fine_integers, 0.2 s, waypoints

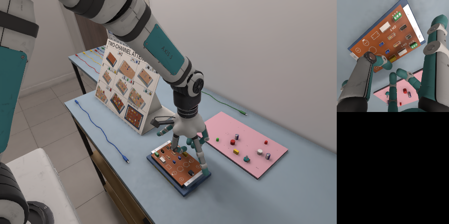R 529 46 868, 0 0 -100, 100 -1 0, 16, tips 0 -16 133, 110 -36 132, 10 13 132, -9 13 133, -112 -36 130. Base. Camera 195 -317 1403, 47 64 -61, 77 -63 -7
52859,4626,86840,-22266,-22113,10,1567,0,-1575,13284,10960,-3551,13219,951,1260,13241,-914,1310,13294,-11230,-3639,12960,0,0,0

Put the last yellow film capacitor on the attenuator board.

55433,3024,86843,-22262,-22122,14,1573,0,-1561,13268,11263,-3646,12941,952,1277,13237,-933,1258,13251,-11258,-3657,12932,0,-6,1
